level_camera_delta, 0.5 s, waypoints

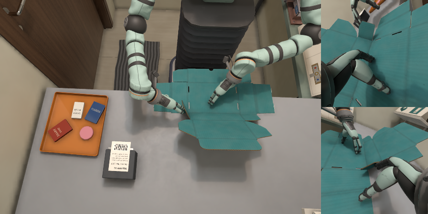R 42 860 320, 24 93 27, 80 -3 -60, 81, tips 13 -11 103, 17 88 105, 4 89 105. L 247 915 381, 0 100 0, 67 0 74, 81, tips 13 11 103, 18 -89 104, 3 -89 105. Base. Camera 1779, -1 94 33, 100 1 0

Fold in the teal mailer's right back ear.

R527501482469457504500t500500500i501503498m500500500 L500511501505501497500t500500500i500500500m502493500 B500500500
